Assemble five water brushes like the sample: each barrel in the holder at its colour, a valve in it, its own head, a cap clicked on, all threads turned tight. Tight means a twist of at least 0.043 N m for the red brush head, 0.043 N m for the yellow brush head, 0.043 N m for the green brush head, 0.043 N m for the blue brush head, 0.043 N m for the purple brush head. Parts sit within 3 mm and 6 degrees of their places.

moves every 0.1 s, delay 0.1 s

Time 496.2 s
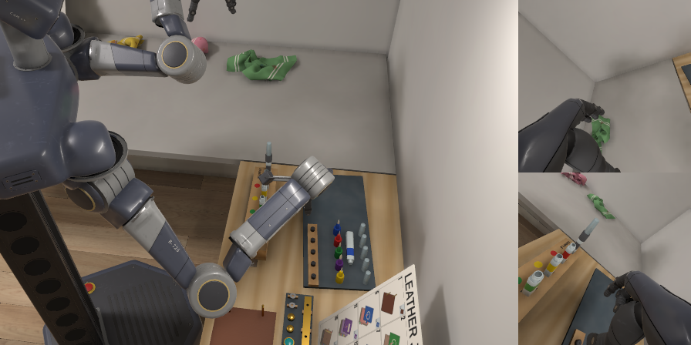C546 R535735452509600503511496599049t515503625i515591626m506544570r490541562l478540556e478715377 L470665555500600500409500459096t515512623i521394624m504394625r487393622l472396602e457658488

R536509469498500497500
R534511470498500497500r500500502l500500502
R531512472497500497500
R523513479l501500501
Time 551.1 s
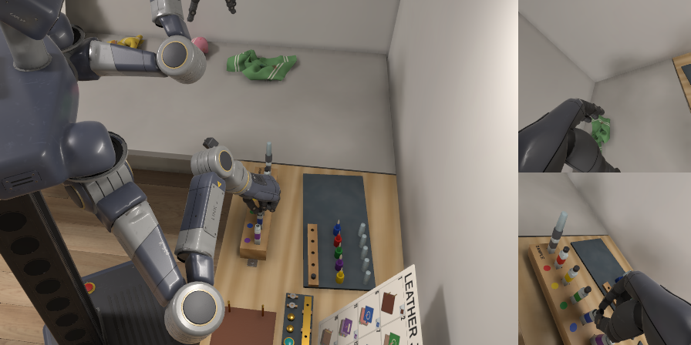C546 R503731442500600500592500539001t515536624i516558625m507545563r490543556l478542551e473698355 L470665555500600500409500459096t515512623i521394624m504394625r487393622l472396602e457658489

Rt500496500i499504500
hold
Rt500497500i499503500m500499503r500498502l500499502
Rt500498500i500503500r500499504l500499503
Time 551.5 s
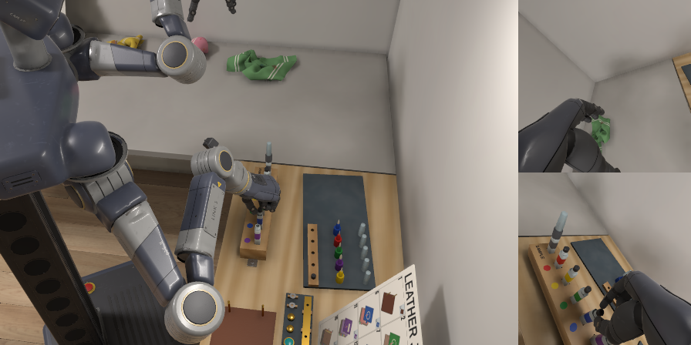C546 R503732442500600500592500539007t515532624i516562625m507545563r490543556l478542551e473698355 L470665555500600500409500459096t515512623i521394624m504394625r487393622l472396602e457658489

Rt500498500m500499507r500498507l501498506
Rl500499504
R500497499r500500504l500500503
R502492497m499500502r500500502l500500502
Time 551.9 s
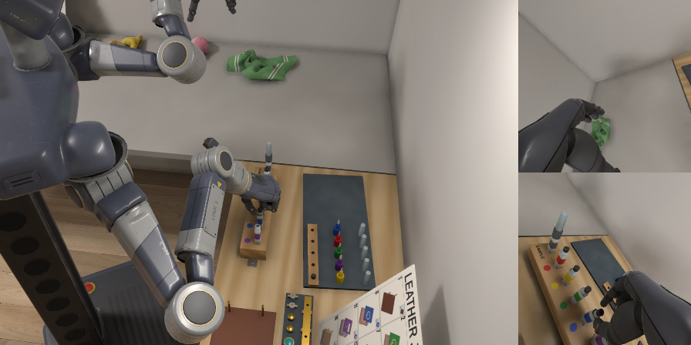C546 R503732442500600500592500539010t515529624i516565625m507544569r490541562l478540556e473698355 L470665555500600500409500459096t515512623i521394624m504394625r487393622l472396602e457658489

R509492489500503500500m499500502r500500502
R521500478500509500500m500500502
R529509470500513500500m500500503r500499502l501499502
R531513467500514500500t500505499i500495499m500500501r500499500l501499501e482503489
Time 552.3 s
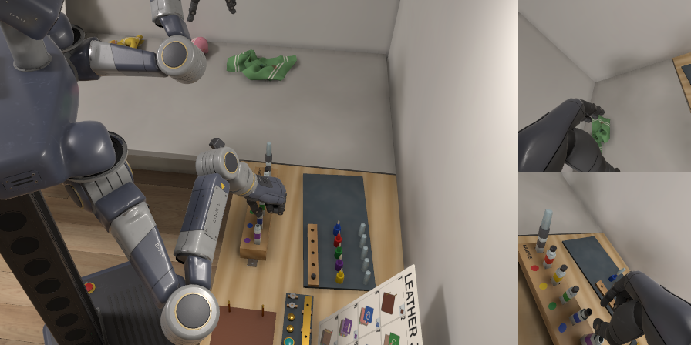C546 R508730437500600500594500534010t515529624i516565625m506544572r490541565l478540558e471697353 L470665555500600500409500459096t515512623i521394624m504394625r487393622l472396602e457658489

R531515467500515500500t500500501i499500500m500500502r500500501l501499501e485503491
R531516468500515499500t500504499i500496499m500500501r500500499e488505494
R531516469500515499500t500499501i500500501r500500501e491506497
R530516469500515500500t500502500i500497500r499500500e494505499
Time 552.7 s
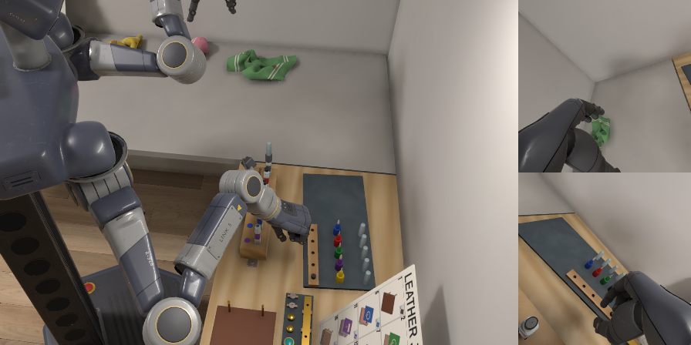C546 R522737423500600500599500512007t515531624i515563625m506543574r490540566l479539559e463699349 L470665555500600500409500459096t515512623i521394624m504394625r487393622l472396602e457658489

R526514472500512500500t500499501i500501501r500500501
R518510479500507499500
R511505488500503499500
R504502496
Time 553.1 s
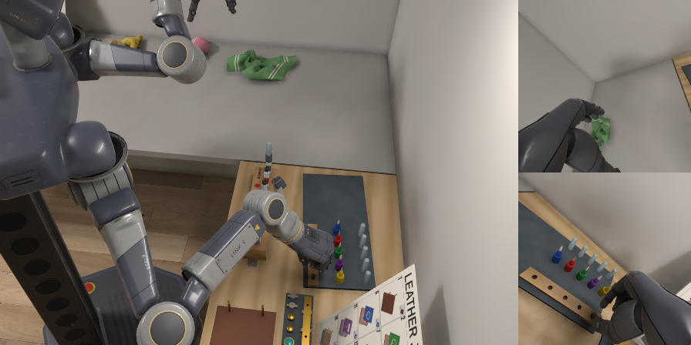C546 R533743411499600501600501495007t515531624i516563626m506543574r490540566l479539559e461701348 L470665555500600500409500459096t515512623i521394624m504394625r487393622l472396602e457658489

hold
hold
hold
hold
R497506500
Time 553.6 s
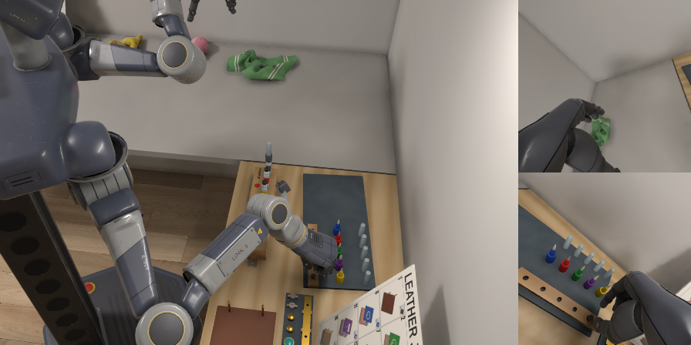C546 R535744410500600500600500494007t515531625i516563626m506543574r490540566l479539559e461701348 L470665555500600500409500459096t515512623i521394624m504394625r487393622l472396602e458658489

R497514499499500500500
R498518499
R499517500e497506502
R498513500e498504501
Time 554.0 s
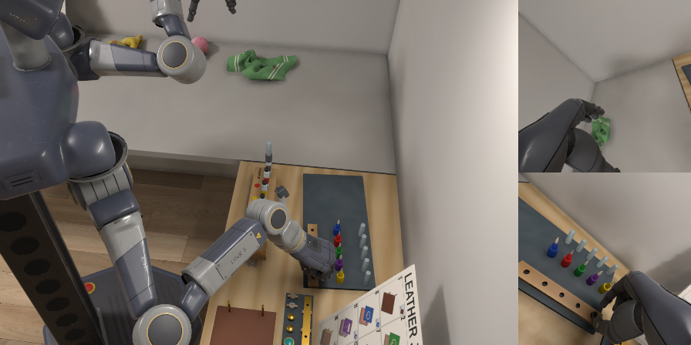C546 R534749409500600500600500494007t515531625i516563626m506543574r490540566l479539559e459704349 L470665555500600500409500459096t515512623i521394624m504394625r487393622l472396602e457658489

R498508501500500499500e499503501
R499504500
hold
hold
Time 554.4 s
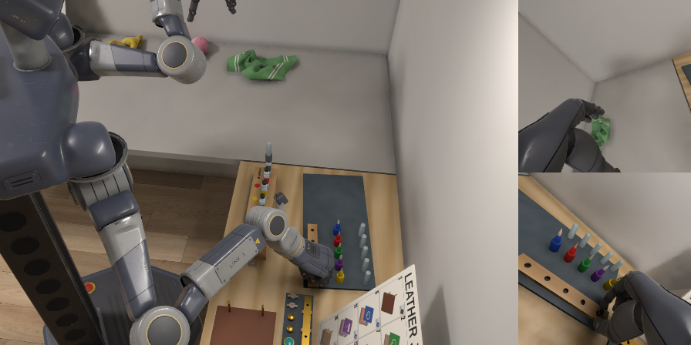C546 R534753409500600500600500494007t515531625i516563626m506543574r490540566l479539559e458705349 L470665555500600500409500459096t515512623i521394624m504394625r487393622l472396602e457658489

Rt500503499i500497499
Rt501508498i501492498m500500499r500500498l500501499
Ri501492498m500500497r500500497l500500498
R499499501l500500497
R499499501t500506498i500495498m500500497r500500497l500500497
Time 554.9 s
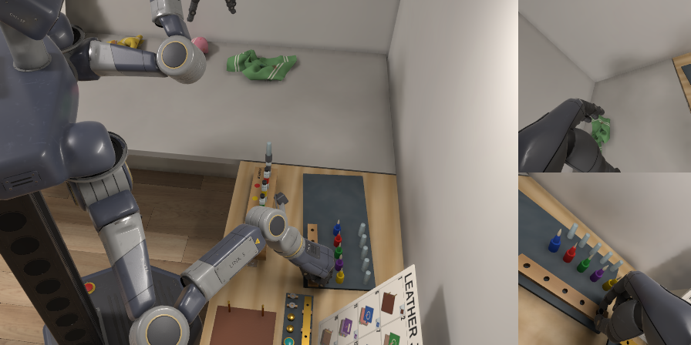C546 R534753409500600500600500494001t516535624i516559625m506544572r490540564l479539558e458705349 L470665555500600500409500459096t515512623i521394624m504394625r487393622l472396602e457658489

R499498501t500507498i501493498m500500497r500500497
Rt500508498i501492498m500500497r500500497l501501498
R499497500t501509497i502491497m500500497r500500497l501501498
R498496500t501511497i502490497m500500497l501501498
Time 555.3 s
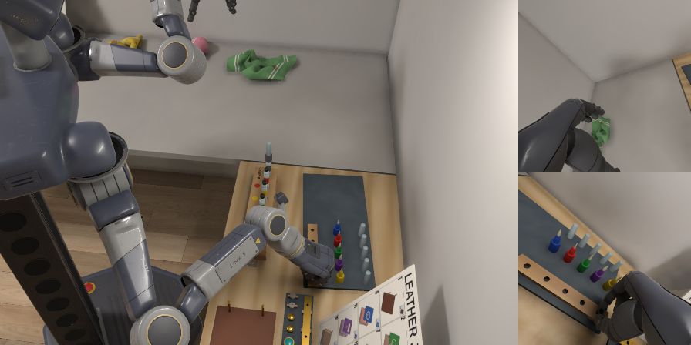C546 R534753409500600500600500494000t515536624i516558625m506544569r490540561l479540555e458705349 L470665555500600500409500459096t515512623i521394624m504394625r487393622l472396602e458658489

Ri502489496m500500497r500501497l500500498
Rm500500497l500500498
Rm500500497l500501498
hold
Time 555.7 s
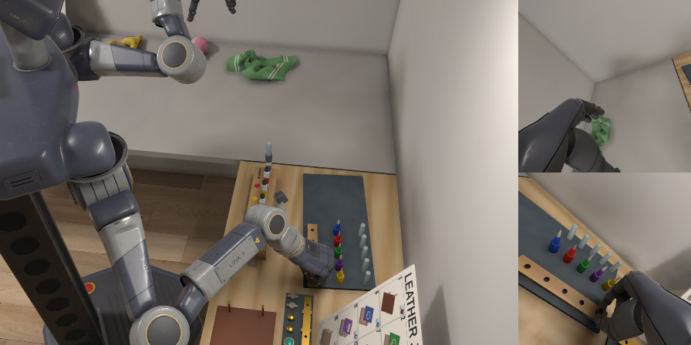C546 R534752409500600500600500494000t515536624i517558625m507544565r490541558l479540552e458705349 L470665555500600500409500459096t515512623i521394624m504394625r487393622l472396602e457658489

R499498501m500501498r499501499l500501499
R498492502
R496484504500499500500
R488475511500494500500r500501499
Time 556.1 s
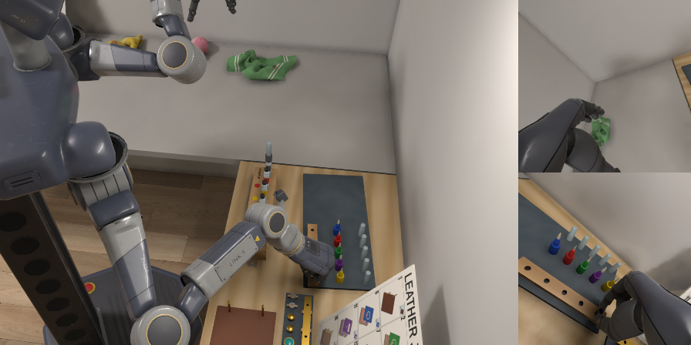C546 R534750410500600500600500494000t515536624i517558625m507545563r490542557l478541551e458705349 L470665555500600500409500459096t515512623i521394624m504394625r487393622l472396602e457658489

R479469519500489500500
R473468523500487500500e506484495
R470470524500486500500
R467472524500485500500
